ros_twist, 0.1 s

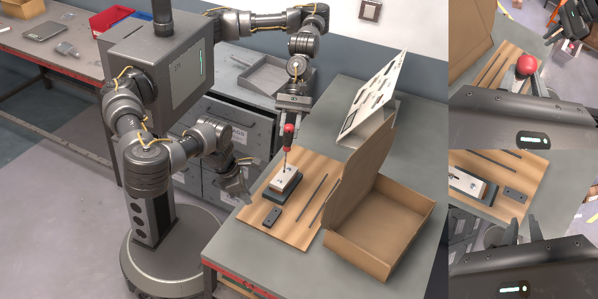R 462 -224 148, 36 22 -90, 53 -85 1, 22. L 501 -16 259, 18 -70 -69, -97 -24 0, 32. Base. Camera 813 -1037 1114, -35 66 -66, 88 47 0

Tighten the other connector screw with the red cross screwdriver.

right_twist: {linear: {x: 0.000, y: 0.000, z: 0.000}, angular: {x: 0.00, y: 0.00, z: 0.00}}
right_gripper: {position: 0.022}
left_twist: {linear: {x: -0.002, y: -0.047, z: 0.004}, angular: {x: -0.04, y: 0.02, z: 0.58}}
left_gripper: {position: 0.020}
cmd_vel: {linear: {x: 0.000, y: 0.000}, angular: {z: 0.00}}
